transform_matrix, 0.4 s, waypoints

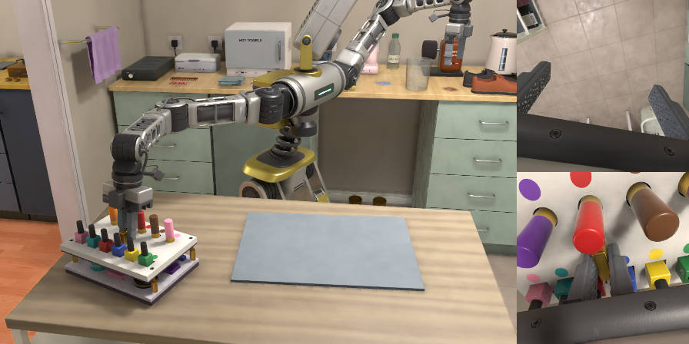R 60 -785 99, 2 -18 -98, 99 14 0, 13. L 381 397 326, 0 0 -100, 0 100 0, 110. Base. Camera 964 -1427 738, -57 71 -42, 79 61 -2
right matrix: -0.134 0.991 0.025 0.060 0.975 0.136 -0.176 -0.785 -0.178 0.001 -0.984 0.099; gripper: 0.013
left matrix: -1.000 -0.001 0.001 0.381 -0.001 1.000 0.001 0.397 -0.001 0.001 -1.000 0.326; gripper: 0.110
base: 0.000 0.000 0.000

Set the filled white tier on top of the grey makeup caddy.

right matrix: -0.128 0.992 0.021 0.060 0.976 0.129 -0.175 -0.785 -0.177 -0.002 -0.984 0.091; gripper: 0.000
left matrix: -1.000 -0.001 0.001 0.381 -0.001 1.000 0.000 0.398 -0.001 0.000 -1.000 0.326
